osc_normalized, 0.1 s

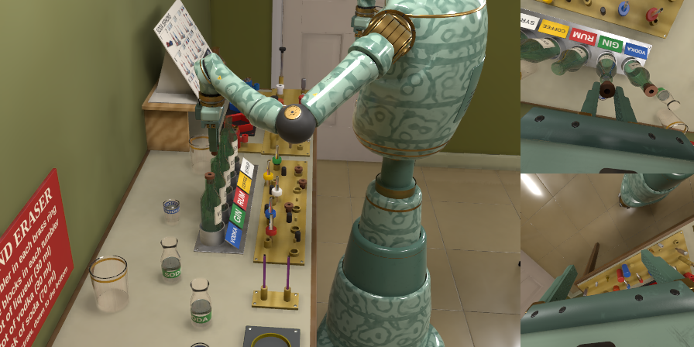R 255 -417 293, -1 0 -100, -1 100 0, 110. L 428 394 245, -1 0 -100, -35 94 0, 25. Base. Camera -300 1708 1011, 36 -79 -50, -91 -41 1

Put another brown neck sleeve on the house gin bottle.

[0.000, 0.000, 0.000, 0.000, 0.000, 0.000, -1.00, 0.000, -0.002, -0.020, 0.000, 0.000, 0.000, 0.63, 0.000, 0.000, 0.000]
